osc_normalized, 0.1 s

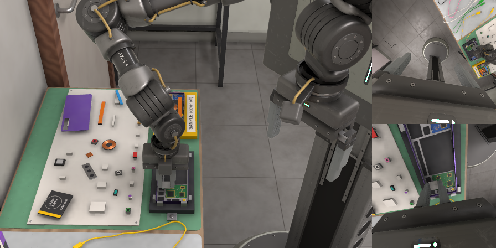R 371 -237 47, 0 0 -100, -77 64 -1, 20. L 369 121 445, 0 0 -100, 0 -100 0, 110. Base. Camera 840 398 957, -48 -57 -67, -77 63 1

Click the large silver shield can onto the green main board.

[-0.002, 0.023, -0.006, 0.000, 0.000, 0.000, 0.68, 0.000, 0.000, 0.000, 0.000, 0.000, 0.000, -1.00, 0.000, 0.000, 0.000]
